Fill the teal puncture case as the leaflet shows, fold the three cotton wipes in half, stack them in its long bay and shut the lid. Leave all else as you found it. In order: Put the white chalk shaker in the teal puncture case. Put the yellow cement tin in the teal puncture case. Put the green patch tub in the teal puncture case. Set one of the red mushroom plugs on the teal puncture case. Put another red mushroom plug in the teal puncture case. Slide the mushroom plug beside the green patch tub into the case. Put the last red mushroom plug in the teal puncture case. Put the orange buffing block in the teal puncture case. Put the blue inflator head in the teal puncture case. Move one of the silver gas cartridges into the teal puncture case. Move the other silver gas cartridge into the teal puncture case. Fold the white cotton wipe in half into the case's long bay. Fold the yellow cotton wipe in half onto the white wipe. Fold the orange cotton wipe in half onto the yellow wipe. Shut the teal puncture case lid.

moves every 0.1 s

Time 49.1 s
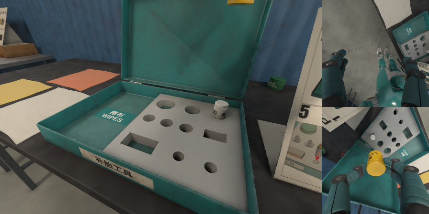C532 R536481324492598519409501458034t500474645i512525647m488526646e614435296 L403439274500600500585500553126t500575645i512426647m488426647e405415208 E469532

R481526505500502501500
R485531506499501501500
R489533506499501500500
R491534507
R491536507500501500500
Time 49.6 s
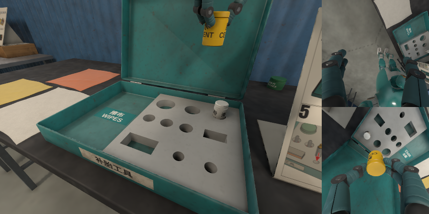C532 R529499328493598518408500461034t500474645i512525647m488526646e607438302 L404439273500600500585500553126t500575645i512426647m488426647e405415207 E469532

R491536507499502500500
R492536506
R494536505500501500500
R496537504
R497537503e494508507
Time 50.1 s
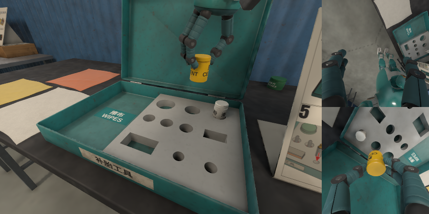C532 R526520331493598517407500463034t500474645i512525647m488526646e602444308 L404439273500600500585500553126t500575645i512426647m488426647e405415207 E469532

R498537502
R499536501
R500537500
R500528500
R500518500
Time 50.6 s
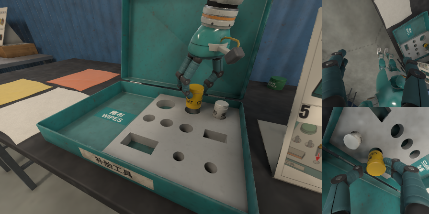C532 R525538331493598517407500463034t500474645i512525647m488526646e598451312 L404439273500600500585500553126t500575645i512426647m488426647e405415207 E469532

R500508500
hold
hold
R500500500
R500501499
R499503499
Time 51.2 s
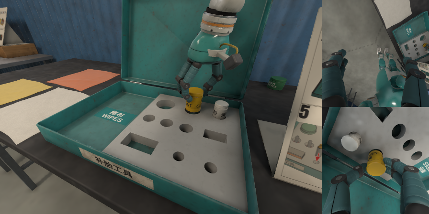C532 R525539331493598518407500462034t500474645i512525647m488526646e598452312 L404439273500600500585500553126t500575645i512426647m488426647e405415207 E469532

R499504499
R500504500
R500504500m500488496
R500504500
R500504500
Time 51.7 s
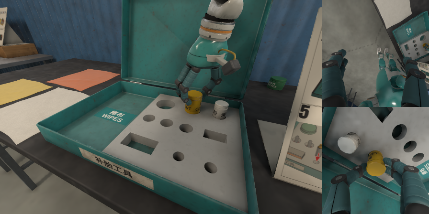C532 R525542330493598517407500462034t500474645i512525647m488525646e597453313 L404439273500600500585500553126t500575645i512426647m488426647e405415207 E469532

R500504500
R500504500
R500503500
R500503500
R500504500
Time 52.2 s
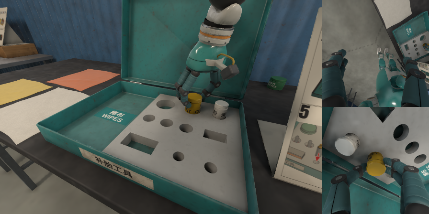C532 R525544330493598518407500462034t500474645i512525647m488525646e597454313 L404439273500600500585500553126t500575645i512426647m488426647e405415207 E469532

R500504500
R500504500
R500504500
R500504500
R500504500
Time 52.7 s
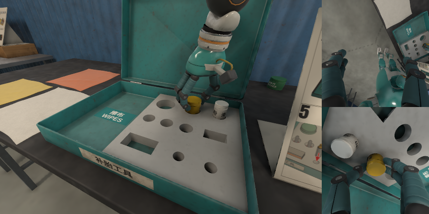C532 R525546331493598518407500462034t500474645i512525647m488525646e596455314 L404439273500600500585500553126t500575645i512426647m488426647e405415207 E469532

R500504500
R500504500
R501504500
R500500500
hold
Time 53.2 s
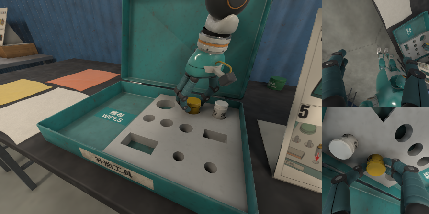C532 R525547331493598518407500462034t500474645i512525647m488525646e596456314 L403439273500600500585500553126t500575645i512426647m488426647e405415208 E469532

R500500500
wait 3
Rt500512497i500490498m500490498
Rt500504499i500496499m500496499
Rt500499500i500501500m500501500
Rt500498500i500502500m500502500
Rt500497500i500503500m500503500
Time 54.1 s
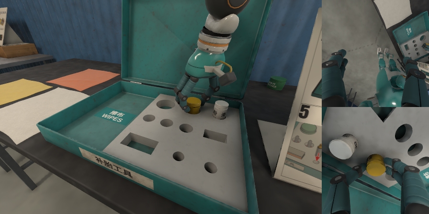C532 R525547331493598518407500462038t500472645i512527647m488527646e596456314 L404439273500600500585500553126t500575645i512426647m488426647e405415207 E469532

R501500500t500496500i500504500m500504500
Rt500494500i500506500m500506500
Rm500504500
hold
hold
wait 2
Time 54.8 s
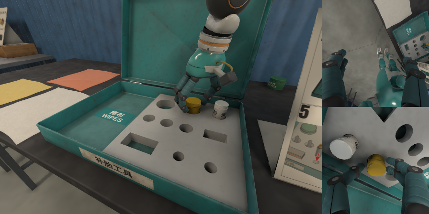C532 R525547331493598518407500462050t500466645i512533647m488532646e596456314 L404439273500600500585500553126t500575645i512426647m488426647e405415207 E469532

R500491498
R501481496
R502471494
R502465493
R503462493
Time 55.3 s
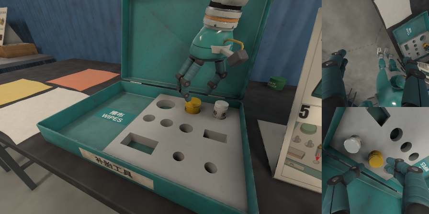C532 R526535328493598518407500462050t500466645i512533647m488532646e600451311 L404439273500600500585500553126t500575645i512426647m488426647e405415207 E469532

R503462493t500496500i500504499m500505500
R504461493500501500500t500488500i500512499m500513500
R505462494500502500500i500512500m500512500
R506462495500504500500
R507462495500506500500
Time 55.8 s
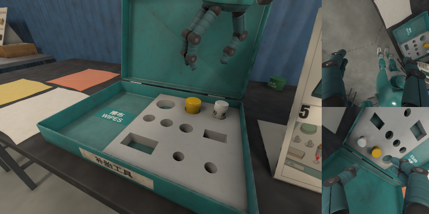C532 R528514325493598518406500465072t500455645i512544647m488544646e605443306 L404439273500600500585500553126t500575645i512426647m488426647e405415208 E469532

R508462495500508500500e508485489
R509463495500508500500
R510463496500508500500
R511465496500508500500
R513466497501508500500
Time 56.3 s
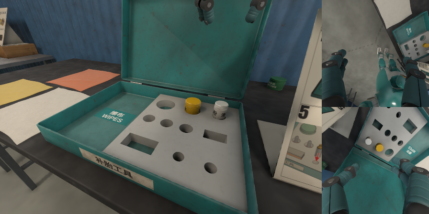C532 R534494322496598520402500480074t500454645i512545647m488545646e610437300 L403439273500600500585500553126t500575645i512426647m488426647e405415207 E469532

R516470498501508500500
R520475499500507500500
R524480500500507500500
R529486502501506500500
R533491503501506500500
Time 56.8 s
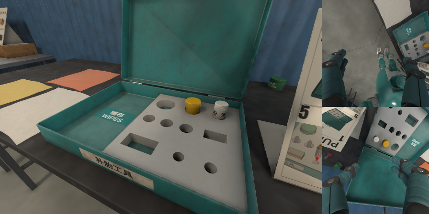C532 R546481322498598521400499493074t500454645i512545647m488545646e618436292 L403439273500600500585500553126t500575645i512426647m488426647e405415207 E469532

R536495503500506499500
R539496504500506499500
R539497505501506500500
R539497505501506500500
R539498506501506499500e516510476
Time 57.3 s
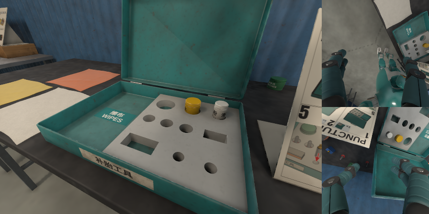C532 R566478325500597522400499504074t500454645i512545647m488545646e630440278 L404439273500600500585500553126t500575645i512426647m488426647e405415207 E469532

R535499506501506499500e513510480
R520499503
R507499501
hold
hold
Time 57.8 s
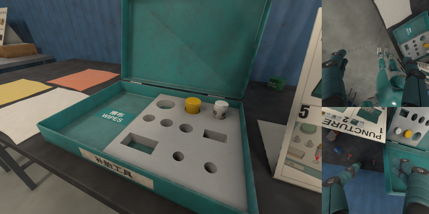C532 R576478326502597523400500510074t500454645i512545647m488545646e634443272 L403439273500600500585500553126t500575645i512426647m488426647e405415208 E469532

hold
hold
R514501505500503500500
R528503511501505500500
R534505515501505500500
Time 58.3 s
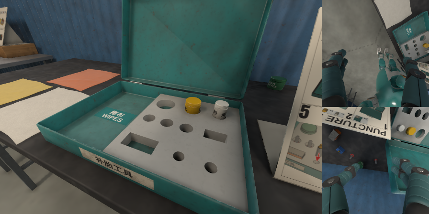C532 R582478328503597524401500513074t500454645i512545647m488545646e635444269 L403439273500600500585500553126t500575645i512426647m488426647e405415207 E469532

R532508518500504500500
R528510521500503500500
R527512523500503500500e501503499
R526514525501503500500
R525515526501503500500
